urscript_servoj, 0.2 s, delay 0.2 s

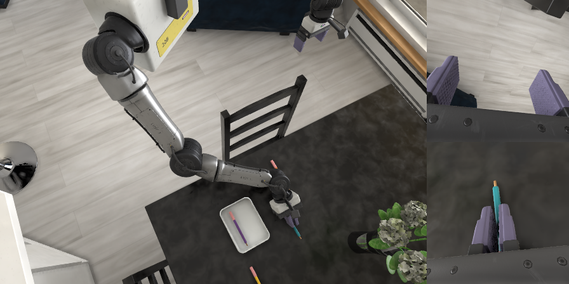R joints 40 16 -41 53 -19 -55 -103, 715 -302 763, 69 -46 -56, -56 -83 0, 8. L joints 65 58 -66 114 -99 90 24, 475 279 986, 5 -12 -99, -48 -87 8, 94. Torso joints 428. Base. Camera 490 -503 1774, -16 31 -94, 88 48 1
servoj([0.6999, 0.2726, -0.7237, 0.9196, -0.3305, -0.9652, -1.7905]) # right
rq_move(234) # right
servoj([1.1329, 1.0176, -1.1566, 1.9975, -1.7321, 1.5696, 0.4211]) # left
rq_move(0) # left
set_torso([0.428])
set_base([0.000, 0.000, 0.0000])

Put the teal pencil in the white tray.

servoj([0.6690, 0.3566, -0.6974, 1.1630, -0.2517, -1.1142, -1.8873]) # right
rq_move(255) # right
servoj([1.1321, 1.0177, -1.1569, 1.9993, -1.7322, 1.5692, 0.4227]) # left
